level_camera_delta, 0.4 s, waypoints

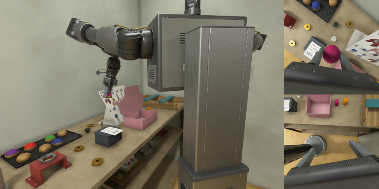R 390 71 1089, -41 91 10, 24 0 97, 110. L -236 174 948, -26 97 -2, 14 6 99, 51. Base. Camera 440, -1 18 98, 100 3 0

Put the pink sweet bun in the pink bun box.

R500500500 L600516539501515497499 B500500500
